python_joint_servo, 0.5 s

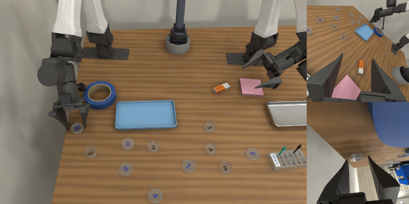R joints -8 3 134 3 77 -15, 432 -323 18, 66 14 -74, -21 98 0, 52. L joints -32 -11 150 60 26 89, 272 230 116, 36 -84 -42, -81 -50 31, 75. Camera 862 -50 702, -62 -4 -78, -6 100 0
right.servo_j([-0.136, 0.059, 2.331, 0.047, 1.340, -0.269])
right.gripper.move(0.052)
left.servo_j([-0.563, -0.185, 2.612, 1.042, 0.454, 1.558])
left.gripper.move(0.075)

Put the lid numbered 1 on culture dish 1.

right.servo_j([-0.130, 0.030, 2.317, 0.080, 1.345, -0.259])
right.gripper.move(0.053)
